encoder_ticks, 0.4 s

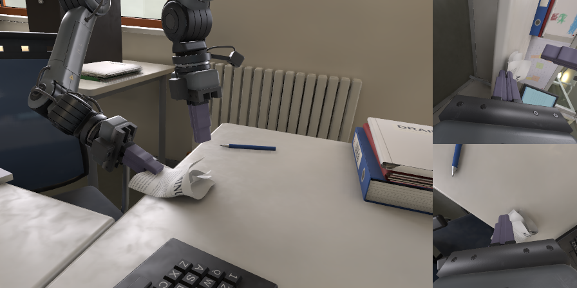R joints 62 0 -103 61 -60 -28 -76, 482 21 78, 19 -2 -98, 68 -71 15, 0. L joints 16 4 -102 51 62 -24 -38, 402 -23 11, 91 -20 -36, 35 -8 93, 4. Torso joints 529. Base. Camera 599 -557 291, -14 92 -36, 98 18 7
2758,2052,879,2744,1361,1724,1180,0,2229,2098,887,2633,2758,1779,1618,4,529,0,0,2048

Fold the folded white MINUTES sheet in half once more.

2777,2003,764,2677,1423,1830,873,0,2230,2100,887,2636,2754,1776,1617,5,529,0,0,2048
